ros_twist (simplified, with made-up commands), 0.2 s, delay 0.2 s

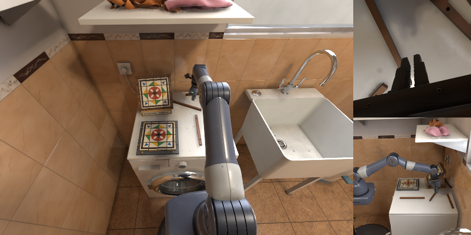R 753 -54 67, 14 3 -99, 81 -58 10, 9. Base. Camera 20 145 711, 66 -7 -75, -11 -99 0

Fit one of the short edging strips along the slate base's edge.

twist: {linear: {x: 0.190, y: 0.017, z: 0.004}, angular: {x: 0.05, y: -0.73, z: -0.49}}
gripper: {position: 0.000}
cmd_vel: {linear: {x: 0.000, y: 0.000}, angular: {z: 0.00}}
